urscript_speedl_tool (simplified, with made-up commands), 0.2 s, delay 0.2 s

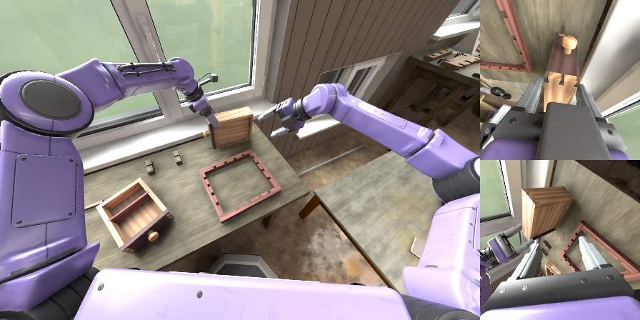R 107 399 466, -65 71 29, 65 71 -28, 73. L -108 425 544, 39 91 14, -35 0 94, 69. Base. Head 3 53. Camera 584, 0 79 61, 100 0 0

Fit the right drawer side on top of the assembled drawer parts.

right: speedl(in_tool([0.000, 0.000, 0.000, 0.00, 0.00, 0.00]), a=5)
right: rq_move(58)
left: speedl(in_tool([-0.001, -0.001, -0.083, 0.00, 0.00, 0.00]), a=5)
left: rq_move(69)
set_base([0.000, 0.000, 0.00])
set_head([0.00, 0.00])
